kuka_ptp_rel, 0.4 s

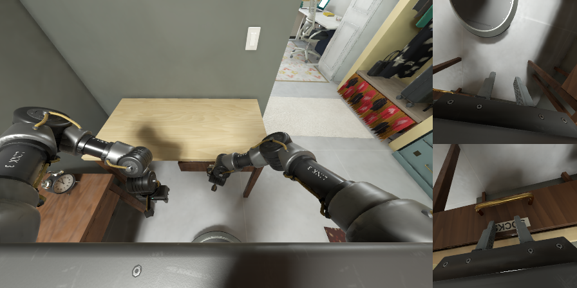R joints 63 -5 -126 70 -37 -53 -20, 546 -8 732, 64 0 -77, 0 100 0, 40. L joints 80 35 -126 127 -59 -31 -4, 326 252 832, 0 0 -100, 0 100 0, 40. Torso joints 815. Base. Head 0 52. Camera 125 0 1504, 61 0 -79, 0 -100 0

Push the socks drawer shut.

R: PTP_REL {A1 -0.03, A2 0.10, A3 0.33, A4 -1.01, A5 0.79, A6 0.75, A7 -1.33}
L: PTP_REL {A1 -0.01, A2 -0.06, A3 -0.01, A4 0.01, A5 -0.03, A6 -0.03, A7 0.09}
